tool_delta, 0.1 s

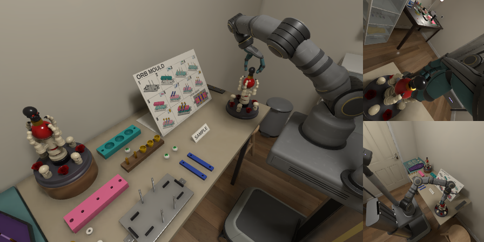R 336 365 823, 0 100 0, 90 0 -44, 40, tips 12 12 104, 20 65 105, 6 65 105. Base. Camera 1400, 0 64 77, 100 0 0

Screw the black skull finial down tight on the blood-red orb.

R500501499500500431501t501500500i500500500m500501500 B500500500
